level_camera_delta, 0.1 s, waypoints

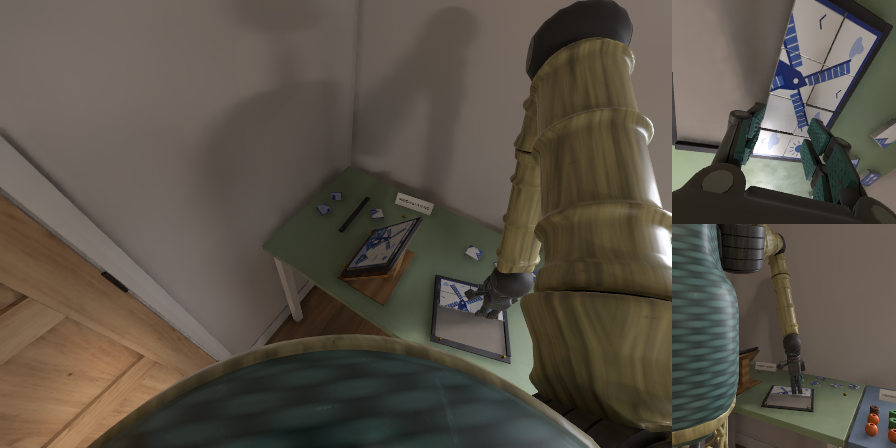R 467 831 361, 18 97 16, 24 -20 95, 56. Camera 883, 0 77 64, 100 0 0

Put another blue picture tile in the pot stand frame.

R540470520498489503507
